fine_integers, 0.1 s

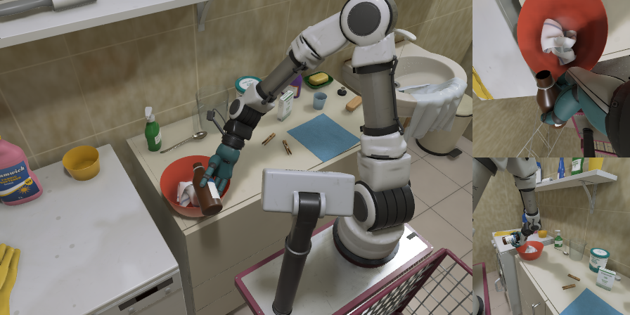R 566 232 169, -53 84 -12, 17 -4 -98, 46, tips 15 15 124, 20 74 126, 4 77 125, -13 74 121. Camera -14 513 934, 59 -39 -71, -53 -85 2
56650,23223,16913,-16035,-5751,3265,4566,1540,1482,12450,2047,7369,12572,396,7727,12535,-1266,7444,12146

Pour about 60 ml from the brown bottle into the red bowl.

56651,23223,16931,-16032,-5748,3266,3075,1634,3857,12035,2009,5929,12280,414,7027,12407,-1235,7120,12088
